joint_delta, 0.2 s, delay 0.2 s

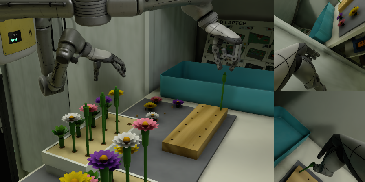R joints 89 17 -60 31 -127 68 -135, 859 -9 195, 0 0 -100, 98 -18 0, 9, tips 16 33 134, 16 68 135, 7 47 80, -11 43 71. L joints -1 7 -45 139 -51 -110 26, 396 208 71, 11 37 -92, -95 -24 -21, 104, tips 9 10 133, 25 -112 135, 6 -113 135, -11 -113 131. Torso joints 715. Base. Camera 769 -1013 459, -19 92 -34, 98 20 -1

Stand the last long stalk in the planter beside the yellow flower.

R481493491498494480509501t500500500i500500500m500500500r500500500 B500500500
